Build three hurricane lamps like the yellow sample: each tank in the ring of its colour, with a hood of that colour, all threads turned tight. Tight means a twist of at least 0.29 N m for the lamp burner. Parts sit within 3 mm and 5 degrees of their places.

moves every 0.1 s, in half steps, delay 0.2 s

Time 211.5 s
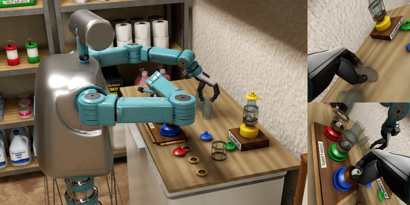C525 R512706653503600499559499581019t515528624i521562624m504562626e521655564 L558706693500600500400500506032t515481624i521434625m504433625e468659727

Lt500494500i500501500m500500499
Lt501487498i499504498m500502499
Lt501486498i499505498m501504499
Lt501490498
Lt500490498i500507498
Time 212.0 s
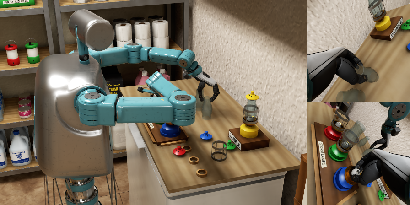C525 R512706653503600499559499581019t516528624i521562624m504562625e521655564 L558706693500600500400500506029t515479624i521435625m504434625e468660727

hold
hold
Rt500505499i500498500m500497499 L498476500t500491498
R500498500t499500500i500499500m500499500 L494448501t501492499i499506499m500504499
R500496500t500499500i500501500m500501500 L485418505
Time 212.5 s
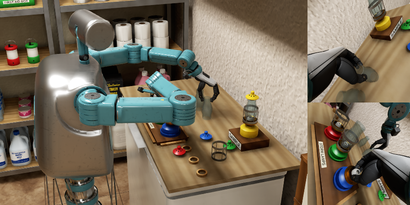C525 R512706653503600499559499581019t516528624i521562624m504562625e521655564 L558706693500600500400500506029t515478624i521435625m504434625e468659728

R500496498t500498500i500502500m500502500 L471406508500502500500t501492499i499505499e484452520
R500496500t500498500i500503500m500502500 L453406511t501491498
R500496500t500498500i500503500m500503500 L440414516500502500500t501490498i500506498
R498496500t500492500i500509500m500511499 L427426521500504500500
R500492500t500494500 L417438523500504502500t500490498
